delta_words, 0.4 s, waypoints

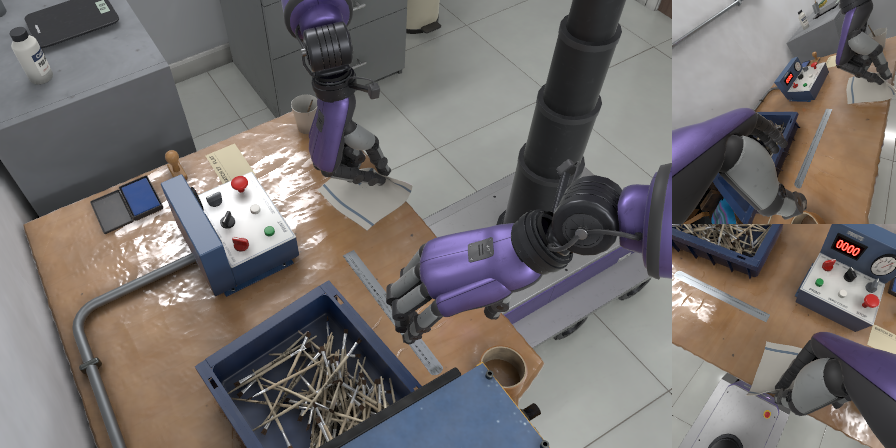R 42 1084 980, 64 76 11, -68 62 -39, 0, tips 21 70 217, 30 91 220, 11 79 109, -18 75 98, -39 74 89. L 152 972 563, 0 100 0, 100 0 -9, 112, tips 26 -13 218, 37 -151 219, 7 -151 219, -22 -152 213, -48 -156 191. Camera 1129, -4 79 61, 100 5 0

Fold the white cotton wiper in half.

R left 21 up 7 near 16 tipaway 3 cw 1 tipright 5t509537485i506461482m500499500r500500500l501500500 L right 0 tipaway 0 close 1t500501500i500500500m500500500r500500500l500500500
